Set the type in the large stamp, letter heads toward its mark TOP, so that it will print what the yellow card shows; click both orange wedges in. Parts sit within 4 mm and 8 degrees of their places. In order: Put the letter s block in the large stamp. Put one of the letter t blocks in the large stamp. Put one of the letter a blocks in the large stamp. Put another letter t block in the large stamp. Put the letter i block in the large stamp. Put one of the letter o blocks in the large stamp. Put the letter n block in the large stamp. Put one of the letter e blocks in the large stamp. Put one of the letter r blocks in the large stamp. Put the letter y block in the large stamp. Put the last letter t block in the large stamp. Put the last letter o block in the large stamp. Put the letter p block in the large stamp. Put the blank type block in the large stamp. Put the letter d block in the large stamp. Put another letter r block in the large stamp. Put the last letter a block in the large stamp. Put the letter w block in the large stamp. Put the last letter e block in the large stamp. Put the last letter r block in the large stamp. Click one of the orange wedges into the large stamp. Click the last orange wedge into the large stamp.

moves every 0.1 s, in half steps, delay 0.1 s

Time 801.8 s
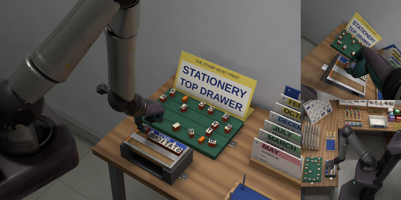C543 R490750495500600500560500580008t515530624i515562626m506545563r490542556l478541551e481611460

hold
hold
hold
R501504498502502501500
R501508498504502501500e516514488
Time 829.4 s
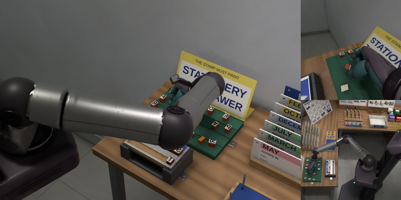C543 R511762529456590496490500600019t515524625i515571626m507543574r490540566l479539560e506685428

R498504499
hold
hold
R498500499
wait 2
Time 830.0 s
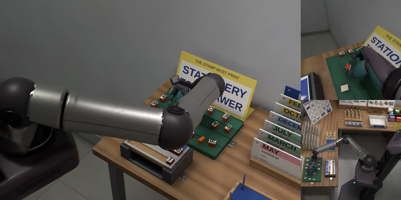C543 R510763529456590496490500599019t515524625i515571626m507543574r490540566l479539560e506686429

hold
hold
R498498499
R497498501
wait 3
R496504499499504497500
R496510499499506497500
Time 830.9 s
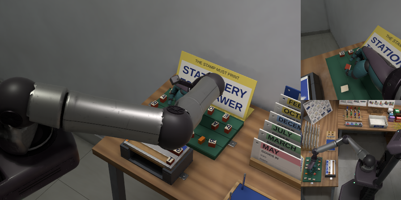C543 R510763530456590496490500600019t515524625i515571626m507543574r490540566l479539560e506686429

R496518499500506500500
R496524499500504500500
R496524499
R498522499
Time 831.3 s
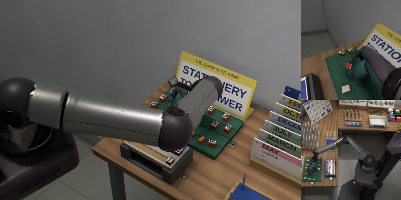C543 R510766530456590497493500600019t515524625i515571626m507543574r490540566l479539560e506687429

R498514499
hold
hold
hold
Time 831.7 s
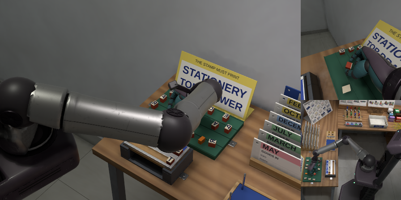C543 R510768530456590497493500600019t515524625i515571626m507543574r490540566l479539560e506688429

R499500497t500506500i500495500
hold
Rt500506500i500495500
Rt500505500i500494500
R498494499t500505500i500495500
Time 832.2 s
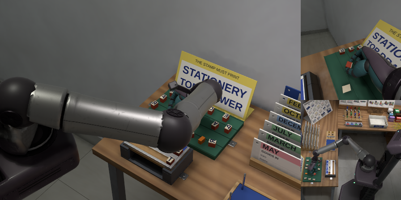C543 R510768530456590497493500600010t515530625i515566626m507543574r490540566l479539560e506688429

R498486499t500501499i500498499
R498476499t501507498i501493498r500500499l500500499
R498468499501500498500t501514495i502486495m500500497r500500497l500500498
R494468498501502492500t502518494i503482494l501500497
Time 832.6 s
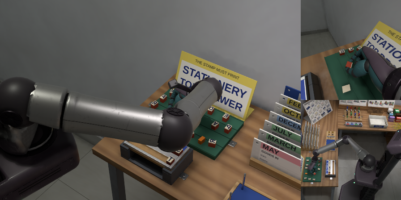C543 R510766530456590497493500600008t515531625i515564626m507543574r490540565l479539559e506687429

R493472496502506482500m500500497r500500497e503462471
R487482489499514462500m500500497r500500497l501501497
R481490486500520446500m500500497r500500497
R479494487500518448500m500500497r500500497l500500498e505374504
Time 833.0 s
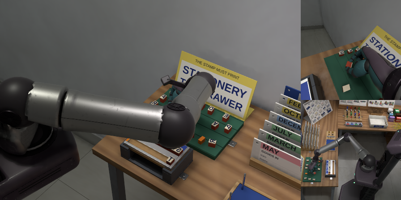C543 R509763529469595498498501600006t515532624i516564625m507544570r491540561l479540555e507680425

R480494490502512461500m500500497r500500497l500500498e501392523
R485496493500508473500
R489500494500506479500m500500497r499501498l500501498
R489502494498506480500
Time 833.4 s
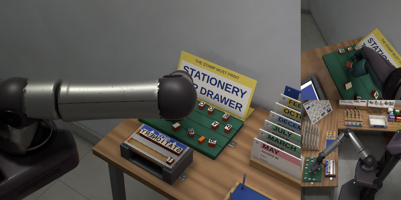C543 R508762528491600500506501600006t515532624i516564625m507544566r491540558l479540553e507661428

R483506495497504482500
R481506494497504482500m500501498r500501499l500501499
R489496494500506481500e405368707
R499488497500508479500e398400684
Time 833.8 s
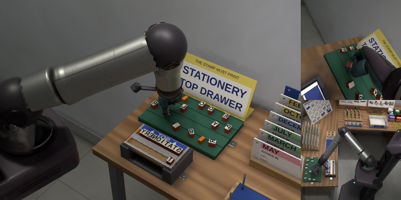C543 R506764527500600498508502600007t515532624i516564625m507544564r490541557l479541552e503641447

R501486496500510473500r500501499e391432665
R496494492497512463500
R490498491493516456500
R488500490491518449500
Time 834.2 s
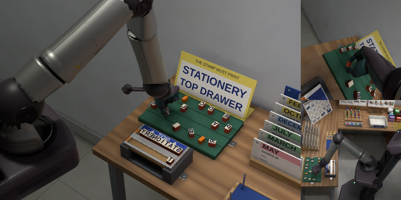C543 R505763526515599498514500599007t515532624i516564625m507545563r490542556l478541551e485627476

R485500489487520441500
R481504486485522436500
R480504483480522431500
R480506483477524428500
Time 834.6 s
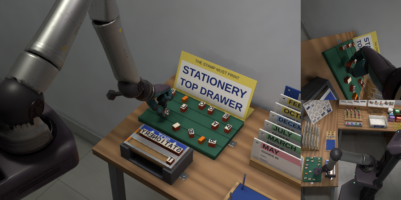C543 R503763525544589488526500597007t515532624i516564625m507545563r490542556l478541551e459629503

R478508483475524427500
R478508485474524431500e276636557
R478510485472524435500e302634528
R481514486476520448500e361616508
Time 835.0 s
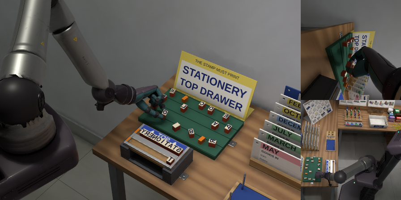C543 R502763523570567473537500593007t515532624i516564625m507545563r490542556l478541551e422646520

R485520487482514465500e418588501
R491524489489508482500e460554500
R496528492
R497528495
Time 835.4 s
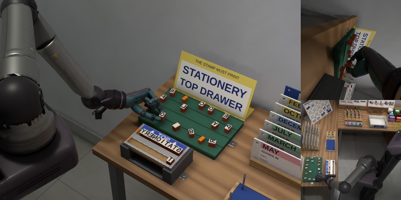C543 R500764521580544460545500589007t515532624i516564625m507545563r490542556l478541551e404662521

R499524496
R499516497
R499512497
hold
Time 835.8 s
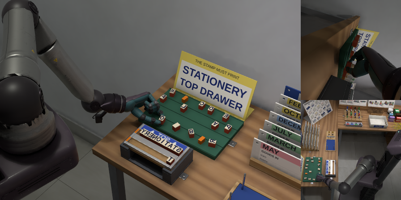C543 R500768521580544459545500589007t515532624i516564625m507545563r490542556l478541551e404666521

hold
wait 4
R501498496
hold
hold
